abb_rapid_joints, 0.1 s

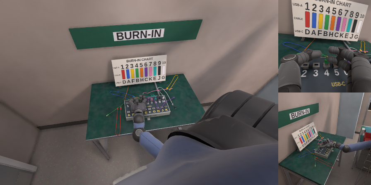R joints -16 10 -12 110 47 -23 88, 652 -411 109, 80 -52 -30, -53 -85 8, 16, tips 0 -20 159, 15 19 160, -15 18 160. Torso joints 942. Base. Head -35 50. Camera 115 -49 953, 53 -37 -77, -57 -82 0
MoveAbsJ [-16.4,9.7,-11.7,110.1,46.5,-23.0,87.9], vmax, fine, tool0;
g_MoveTo 15.8;
Set_thumb [0.0,-19.8,158.6];
Set_index [15.2,19.0,160.4];
Set_middle [-15.2,18.1,159.6];
Set_torso [941.9];
Set_base [0.0,0.0,0.0];
Set_head [-34.9,50.1];

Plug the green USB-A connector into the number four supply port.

MoveAbsJ [-16.4,9.7,-11.5,110.0,46.3,-23.6,88.0], vmax, fine, tool0;
g_MoveTo 15.3;
Set_thumb [0.0,-19.7,158.5];
Set_index [15.2,19.7,160.4];
Set_middle [-15.2,18.1,159.7];
Set_head [-34.8,50.0];
